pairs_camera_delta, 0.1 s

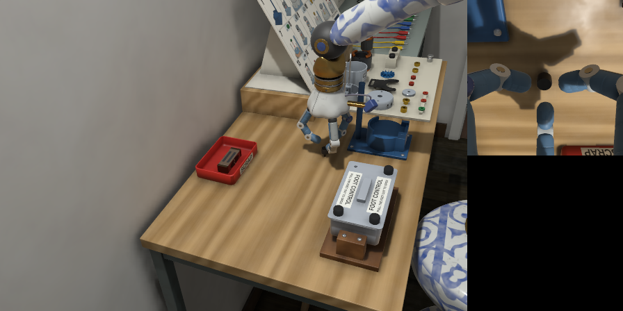R 216 -26 1023, 11 81 58, -82 40 -40, 30, tips 0 -23 132, 20 12 133, -20 12 132. Base. Camera 638, -10 -80 -59

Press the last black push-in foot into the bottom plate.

position x=-1 y=+1 z=+4 rotation rx=+0.4 ry=-0.5 rz=-0.2 grip=-1 thumb thumb_x=+0 thumb_y=+0 thumb_z=-1 index index_x=+0 index_y=+0 index_z=-1 middle middle_x=+0 middle_y=+0 middle_z=+0 | base forward=+0 left=+0 turn_left=+0.0
